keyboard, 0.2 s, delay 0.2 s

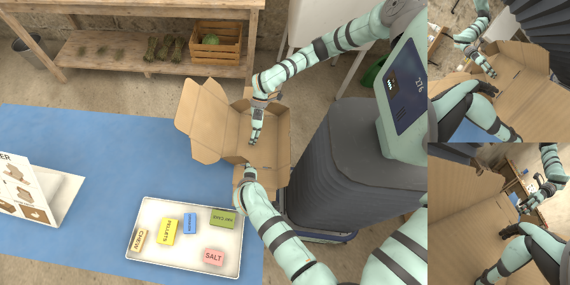R 105 803 489, -16 99 0, -15 -2 -99, 81, tips 13 -11 103, 18 89 104, 4 89 105. L 67 769 267, -7 100 6, -12 5 -99, 81, tips 13 10 103, 18 -89 104, 3 -90 105. Base. Camera 1616, -6 87 49, 100 7 0

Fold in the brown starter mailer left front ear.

R> thumb 0 1 -1 L> d38 f9 s31 j8 x1
